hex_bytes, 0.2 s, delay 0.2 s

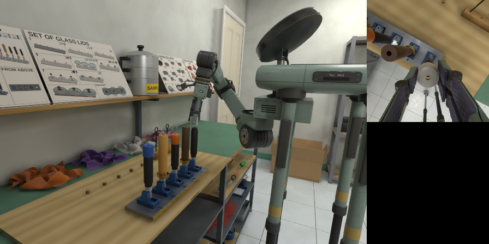R 51 168 925, -17 99 0, 1 0 100, 34. Base. Camera 427, 1 19 98, 100 -3 0

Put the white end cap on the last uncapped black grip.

7FA800816800800800FF5800800800
